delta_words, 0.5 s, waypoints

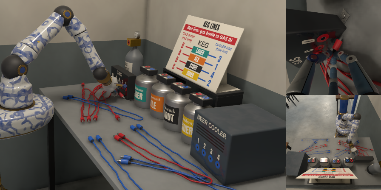R -108 676 1960, 30 61 73, -67 68 -30, 4, tips 0 -12 149, 5 6 148, -9 5 148. Base. Camera 1478, 2 33 94, 100 -6 0

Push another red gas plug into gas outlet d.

R left 10 up 24 near 19 close 4t500510495i493493495m509494495 B500500500
